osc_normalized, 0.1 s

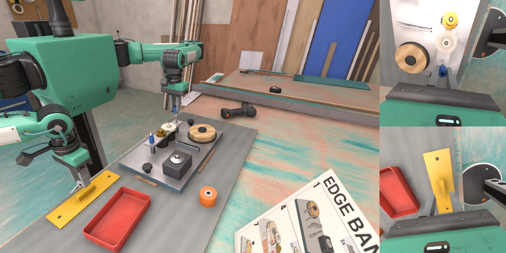R 399 -289 885, 0 0 -100, -100 0 0, 36. L 473 146 965, 0 0 -100, -100 1 0, 19. Base. Camera 891 -487 1317, -41 75 -51, 88 48 -1

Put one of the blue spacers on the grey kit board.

[0.024, 0.074, 0.114, 0.000, 0.000, 0.000, 0.34, -0.005, 0.071, -0.002, 0.000, 0.000, 0.000, 1.00, 0.000, 0.000, 0.000]
